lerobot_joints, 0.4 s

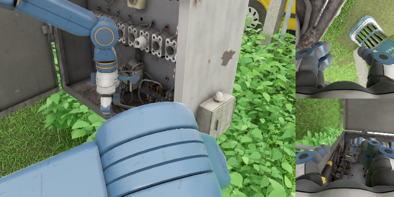R joints 42 40 26 111 44 64 -139, 421 -109 105, 0 98 -19, 1 19 98, 59, tips 0 -42 116, 15 40 117, -15 40 117. L joints -14 36 8 92 -27 63 79, 489 49 122, 0 0 -100, -73 -69 0, 51, tips 0 37 116, 15 -36 118, -15 -36 118. Torso joints 150. Camera 85 -517 543, 61 61 -50, 71 -70 1
{"right_j1.pos": 42.3, "right_j2.pos": 39.9, "right_j3.pos": 26.0, "right_j4.pos": 111.4, "right_j5.pos": 43.9, "right_j6.pos": 63.9, "right_j7.pos": -139.1, "right_grip.pos": 52, "right_thumb_x.pos": 0.0, "right_thumb_y.pos": -41.8, "right_thumb_z.pos": 115.8, "right_index_x.pos": 15.3, "right_index_y.pos": 40.3, "right_index_z.pos": 117.2, "right_middle_x.pos": -15.3, "right_middle_y.pos": 40.3, "right_middle_z.pos": 117.2, "left_j1.pos": -14.3, "left_j2.pos": 35.8, "left_j3.pos": 8.2, "left_j4.pos": 92.1, "left_j5.pos": -26.8, "left_j6.pos": 62.8, "left_j7.pos": 79.3, "left_grip.pos": 44, "left_thumb_x.pos": 0.0, "left_thumb_y.pos": 37.4, "left_thumb_z.pos": 116.1, "left_index_x.pos": 15.2, "left_index_y.pos": -36.1, "left_index_z.pos": 117.5, "left_middle_x.pos": -15.2, "left_middle_y.pos": -36.1, "left_middle_z.pos": 117.5, "t1.pos": 150.1}

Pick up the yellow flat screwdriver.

{"right_j1.pos": 46.9, "right_j2.pos": 70.5, "right_j3.pos": 31.8, "right_j4.pos": 98.3, "right_j5.pos": 49.6, "right_j6.pos": 80.1, "right_j7.pos": -149.6, "right_grip.pos": 45, "right_thumb_x.pos": 0.0, "right_thumb_y.pos": -36.7, "right_thumb_z.pos": 115.3, "right_index_x.pos": 15.3, "right_index_y.pos": 36.0, "right_index_z.pos": 116.8, "right_middle_x.pos": -15.3, "right_middle_y.pos": 36.0, "right_middle_z.pos": 116.8, "left_j1.pos": -14.0, "left_j2.pos": 45.5, "left_j3.pos": 12.3, "left_j4.pos": 79.7, "left_j5.pos": -29.5, "left_j6.pos": 67.1, "left_j7.pos": 60.5, "left_grip.pos": 31, "left_thumb_x.pos": 0.0, "left_thumb_y.pos": 30.4, "left_thumb_z.pos": 114.4, "left_index_x.pos": 15.2, "left_index_y.pos": -30.8, "left_index_z.pos": 116.2, "left_middle_x.pos": -15.2, "left_middle_y.pos": -30.8, "left_middle_z.pos": 116.2, "t1.pos": 150.1}
